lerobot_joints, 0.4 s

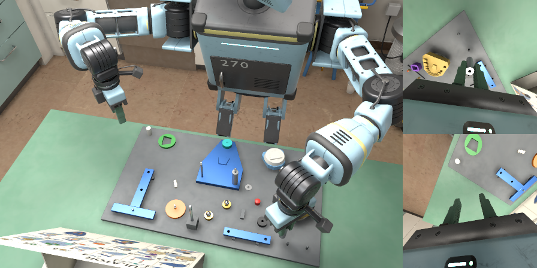R joints 126 69 -85 117 -77 103 -85, 411 -342 1084, 0 0 -100, 71 70 0, 43. L joints 123 21 -107 65 -76 83 -95, 621 169 989, 1 1 -100, 70 -71 0, 17. Torso joints 441. Base. Camera 1042 96 1843, -61 -18 -77, -23 97 -5
{"right_j1.pos": 126.4, "right_j2.pos": 68.8, "right_j3.pos": -85.1, "right_j4.pos": 116.9, "right_j5.pos": -77.4, "right_j6.pos": 103.2, "right_j7.pos": -84.8, "right_grip.pos": 39, "left_j1.pos": 123.4, "left_j2.pos": 21.3, "left_j3.pos": -106.8, "left_j4.pos": 64.6, "left_j5.pos": -75.9, "left_j6.pos": 82.8, "left_j7.pos": -94.5, "left_grip.pos": 16, "t1.pos": 440.9, "forward.pos": 0.0, "left.pos": 0.0, "turn_left.pos": 0.0}

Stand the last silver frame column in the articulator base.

{"right_j1.pos": 126.5, "right_j2.pos": 68.8, "right_j3.pos": -85.0, "right_j4.pos": 116.9, "right_j5.pos": -77.3, "right_j6.pos": 103.2, "right_j7.pos": -84.7, "right_grip.pos": 39, "left_j1.pos": 127.7, "left_j2.pos": 16.7, "left_j3.pos": -106.7, "left_j4.pos": 73.2, "left_j5.pos": -73.2, "left_j6.pos": 82.8, "left_j7.pos": -82.3, "left_grip.pos": 11, "t1.pos": 440.4, "forward.pos": 0.1, "left.pos": 0.0, "turn_left.pos": 0.0}
